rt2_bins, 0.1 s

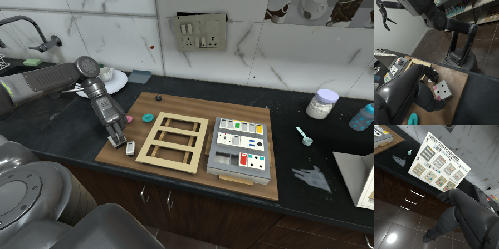R 307 -463 226, 0 0 -100, 97 24 0, 96, tips 15 -12 123, 21 106 124, 4 106 125, -13 107 122, -28 104 102. L 238 514 65, 0 0 -100, 19 98 0, 57, tips 15 -11 124, 23 -83 125, 6 -83 125, -10 -40 66, -22 -39 60. Base. Head 38 44. Camera 69 51 538, 54 44 -72, 61 -79 -2

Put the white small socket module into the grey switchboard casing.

0 128 128 128 128 128 128 0 128 128 128 128 128 128 128 128 128 128 128 128 128 128 128 128 128 126 129 128 127 94 128 129 128 128 127 128 128 127 128 128 128 128 128 128 128 128 128 128 128 128
